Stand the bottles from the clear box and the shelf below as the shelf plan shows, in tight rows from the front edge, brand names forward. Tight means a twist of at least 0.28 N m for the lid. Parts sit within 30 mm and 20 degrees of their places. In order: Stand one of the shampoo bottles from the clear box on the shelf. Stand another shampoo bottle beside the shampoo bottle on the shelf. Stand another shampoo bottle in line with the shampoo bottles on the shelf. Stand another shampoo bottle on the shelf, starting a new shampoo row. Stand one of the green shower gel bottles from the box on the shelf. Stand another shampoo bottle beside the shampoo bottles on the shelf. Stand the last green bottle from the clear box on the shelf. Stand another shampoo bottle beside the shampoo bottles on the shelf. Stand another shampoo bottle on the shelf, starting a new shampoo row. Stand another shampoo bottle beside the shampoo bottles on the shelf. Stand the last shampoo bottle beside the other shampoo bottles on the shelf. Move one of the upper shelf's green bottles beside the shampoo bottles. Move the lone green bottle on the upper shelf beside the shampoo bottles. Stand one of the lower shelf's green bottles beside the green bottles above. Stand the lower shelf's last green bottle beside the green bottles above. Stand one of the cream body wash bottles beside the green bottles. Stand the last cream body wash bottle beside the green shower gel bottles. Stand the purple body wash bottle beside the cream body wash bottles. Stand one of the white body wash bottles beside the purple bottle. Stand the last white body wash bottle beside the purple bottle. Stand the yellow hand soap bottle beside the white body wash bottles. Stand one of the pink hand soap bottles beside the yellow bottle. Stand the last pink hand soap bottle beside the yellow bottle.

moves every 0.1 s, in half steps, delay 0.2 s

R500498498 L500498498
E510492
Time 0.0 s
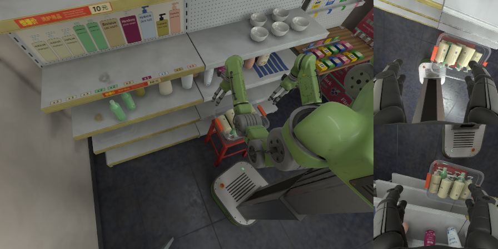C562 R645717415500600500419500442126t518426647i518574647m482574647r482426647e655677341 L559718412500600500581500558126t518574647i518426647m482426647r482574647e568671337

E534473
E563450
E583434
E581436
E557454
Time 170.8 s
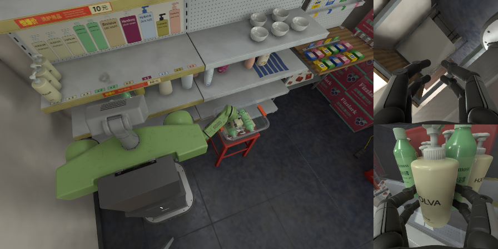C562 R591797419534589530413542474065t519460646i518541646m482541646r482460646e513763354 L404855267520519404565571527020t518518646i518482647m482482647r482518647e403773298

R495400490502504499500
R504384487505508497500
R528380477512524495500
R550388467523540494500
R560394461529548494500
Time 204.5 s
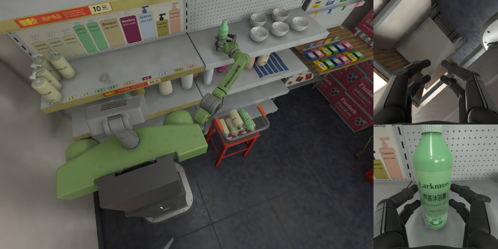C562 R560687503467514593594500534068t519456646i518540646m482539647r482457646e535704388 L404855267520519404565571527020t518518646i518482647m482482647r482518647e403773298

R502498488
R509500471
R516498453
R521494437500500500500
R525490422
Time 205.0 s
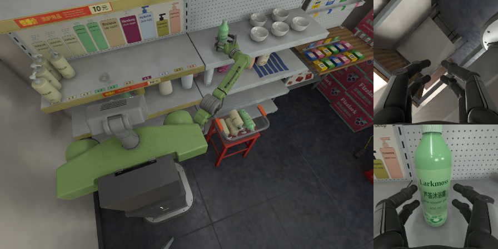C562 R561688500467514593594500534071t519456646i518543646m482543646r482456646e535705385 L404855267520519404565571527020t518518646i518482647m482482647r482518647e403773298

R530488407
R525504401498494487500
R515530406495486467500
R504554418493480452500
R497570426495474446500
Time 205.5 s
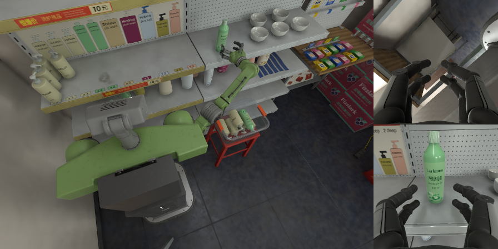C562 R568688478466517592593494535071t519456646i518543646m482543646r482456646e536709373 L404855267520519404565571527020t518518646i518482647m482482647r482518647e403773298

R495578434496470444500
R496580438496470443500
R499580441498468443500
R500580446500468446500
R501578448501466448500
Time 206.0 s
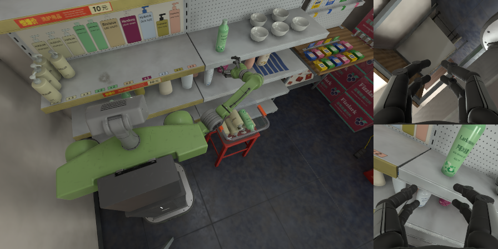C562 R568707460460538583571455555071t519456646i518543646m482543646r482456646e535716367 L404855267520519404565571527020t518518646i518482647m482482647r482518647e403773297

R502578451501466448500
R506574452501466448500
R510574453501466448500
R511570455503464449500
R513570456503464449500
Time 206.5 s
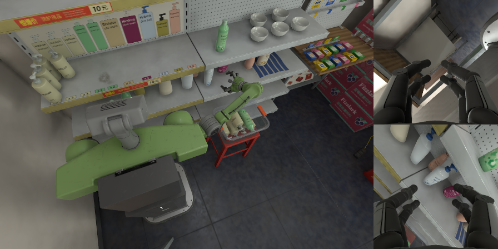C562 R569728446460557572524431568071t519456646i518543646m482543646r482456646e534724363 L404855267520519404565571527020t518518646i518482647m482482647r482518647e403773297

R515566456500464450500
R516566455500464450500
R518562455500462452500
R517560457498462451500
R519556458496462451500
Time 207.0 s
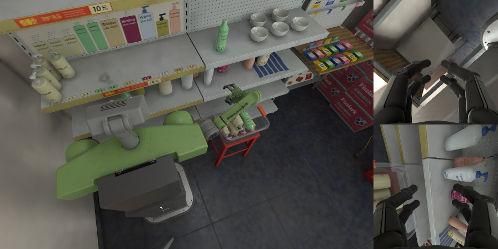C562 R573747435468572561469431565071t519456646i518543646m482543646r482456646e532733360 L404855267520519404565571527020t518518646i518482647m482482647r482518647e403773297

R519554458495462453500
R523550459495460455500
R522548461493460454500
R524542463490460455500
R524538468488460455500
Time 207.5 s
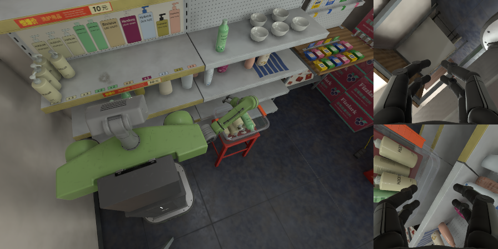C562 R580762423482585550424456547071t519456646i518543646m482543646r482456646e529742358 L404855267520519404565571527020t518518646i518482647m482482647r482518647e403773297

R525536472486458456500
R526534476486458456500
R527530481485458458500
R525528487485458458500
R527524493483458459500
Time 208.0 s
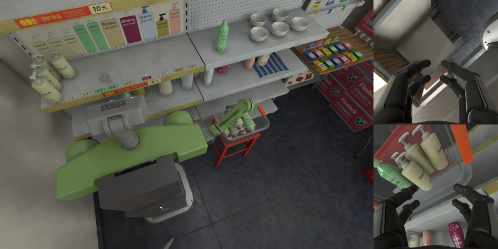C562 R587773416501593537401495516071t519456646i518543646m482543646r482456646e528752358 L404855267520519404565571527020t518518646i518482647m482482647r482518647e403773297

R527522500483458459500
R525516507484460462500
R520512510486466469500
R512506508490478478500
R503502503495490490500
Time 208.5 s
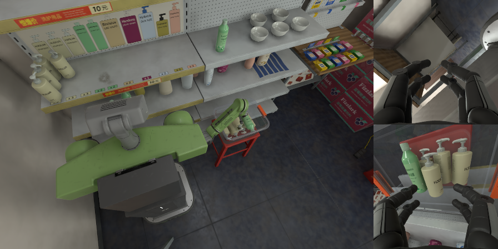C562 R595779415522594527407529478071t519456646i518543646m482543646r482456646e526759361 L404855267520519404565571527020t518518646i518482647m482482647r482518647e403773297

hold
R498498499
hold
hold
R500524515t500498500i500502500m500502500r500499500
R502550530
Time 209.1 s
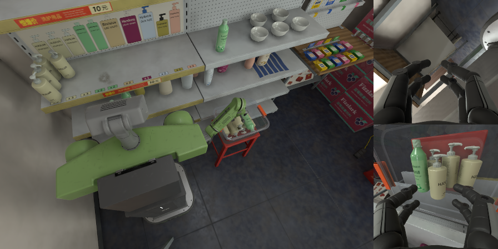C562 R596779416527593526411534470071t519456646i518543646m482543646r482456646e525760361 L404855267520519404565571527020t518518646i518482647m482482647r482518647e403773297

R503572540501498498500
R506582542501498498500r500499500
R512584535
R517574526
R515560519501500498500
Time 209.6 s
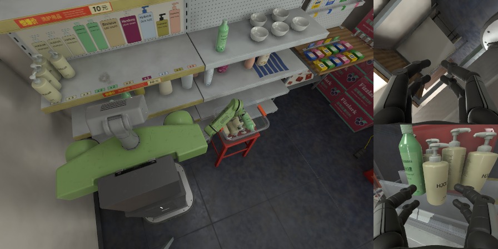C562 R598798425526593526411534469074t519455646i518545646m482545646r482455646e525763363 L404855267520519404565571527020t518518646i518482647m482482647r482518647e403773297

R511548514
R508534509
R505524504
R503510503
hold
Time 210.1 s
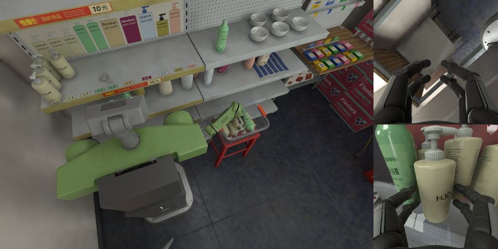C562 R601810429527593526411534469074t519455646i518545646m482545646r482455646e526764365 L404855267520519404565571527020t518518646i518482647m482482647r482518647e403773298

hold
hold
Rt500506500i500495500m500495500r500505500
hold
Ri500495500m500495500r500505500
Rt500500501i500500501m500499500r500505500
